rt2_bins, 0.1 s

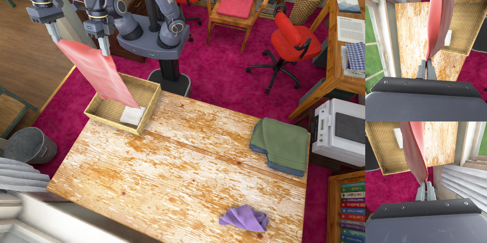R 554 -139 1313, 37 -1 -93, 93 -1 37, 4. L 557 100 1309, 37 0 -93, -93 0 -37, 4. Base. Camera 973 593 1837, -38 -17 -91, -33 94 -4

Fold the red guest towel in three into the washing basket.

0 122 127 126 128 134 127 240 122 127 125 127 133 128 255 128 128 128
